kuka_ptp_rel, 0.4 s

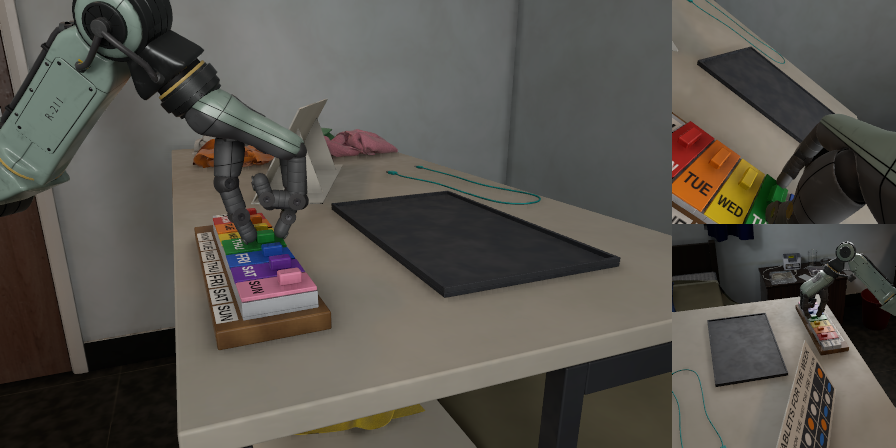R joints 37 3 124 25 -99 -33, 482 -181 62, 0 0 -100, 99 11 0, 9, tips 19 36 149, 21 75 150, 8 52 89, -14 49 80. Torso joints 623. Base. Camera 449 -745 230, 20 94 -29, 98 -22 -3

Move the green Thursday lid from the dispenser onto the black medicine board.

PTP_REL {A1 0.09, A2 0.25, A3 0.39, A4 0.08, A5 -0.60, A6 0.20}
GRIP(0.0)
SET_thumb({thumb_x 1.0, thumb_y 9.8, thumb_z -2.9})
SET_index({index_x 1.7, index_y -8.5, index_z -3.2})
SET_middle({middle_x 0.0, middle_y -0.7, middle_z -6.4})
SET_ring({ring_x 0.0, ring_y 0.3, ring_z -4.8})
